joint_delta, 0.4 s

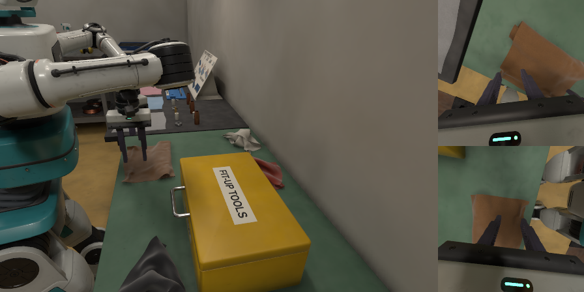R joints 96 6 -106 114 90 -73 29, 293 28 70, 0 0 -100, -98 21 0, 51. L joints 101 53 -114 131 -95 75 102, 329 201 75, 0 0 -100, 41 -91 0, 51. Torso joints 363. Base. Camera 215 -765 511, 40 79 -46, 90 -43 3

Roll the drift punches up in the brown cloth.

R497510500470505497460506 L488472517458511501617506 B500500500
